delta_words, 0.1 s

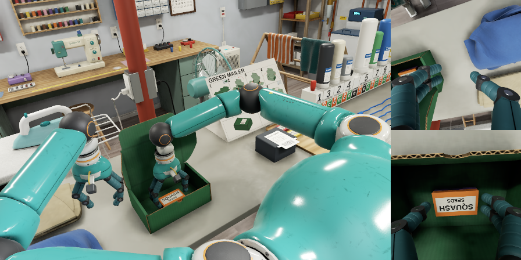R -139 636 692, -1 100 -1, -83 -1 -55, 89, tips 0 -54 146, 12 53 147, -12 53 147. L -292 501 542, -5 99 9, -97 -3 -23, 50, tips 0 34 146, 12 -33 146, -12 -32 146. Base. Camera 674, -5 49 87, 100 9 0

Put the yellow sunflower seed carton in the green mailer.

R right 1 up 29 tipaway 0 open 1t500500500i500500500m500500500 L right 0 open 1t500500500i500499500m500500500 B500500500
